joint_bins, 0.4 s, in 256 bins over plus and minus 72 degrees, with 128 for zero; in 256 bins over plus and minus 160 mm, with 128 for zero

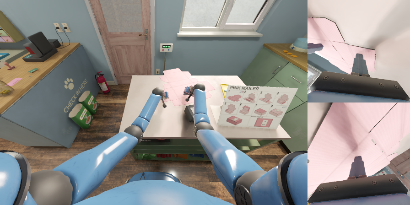R joints 10 40 60 16 -67 7, 781 -288 887, 57 15 -80, 23 92 33, 0. L joints -25 40 60 5 -62 24, 726 -100 888, 52 -33 -79, 9 94 -33, 0. Torso joints 636. Base. Head 0 50. Camera 108 0 1558, 64 0 -77, 0 -100 0

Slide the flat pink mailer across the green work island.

127 128 122 128 133 126 0 130 128 123 130 132 126 0 128 128 128 128 128 128
